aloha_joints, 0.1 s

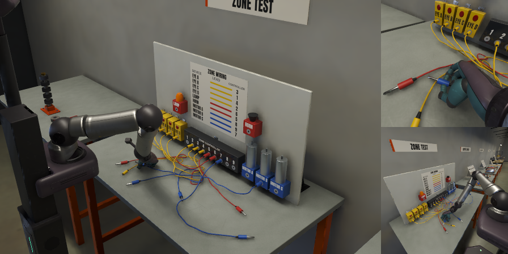R joints 47 78 40 115 -26 -14 -19, 458 99 -4, -13 45 -88, 96 29 1, 3, tips 18 33 106, 19 58 108, 7 45 63, -10 41 56, -22 41 51. Torso joints 800. Base. Camera -447 -1404 1077, 56 69 -45, 77 -64 -2
[0.817, 1.360, 0.703, 2.009, -0.462, -0.249, -0.340, 0.03, 0.018, 0.033, 0.106, 0.019, 0.058, 0.108, 0.007, 0.045, 0.063, -0.010, 0.041, 0.056, -0.022, 0.041, 0.051, 0.800, 0.000, 0.000, 0.000]

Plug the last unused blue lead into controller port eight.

[0.817, 1.309, 0.715, 2.036, -0.431, -0.241, -0.320, 0.00, 0.020, 0.052, 0.095, 0.023, 0.039, 0.095, 0.007, 0.045, 0.063, -0.011, 0.043, 0.056, -0.021, 0.041, 0.051, 0.800, 0.000, 0.000, 0.000]
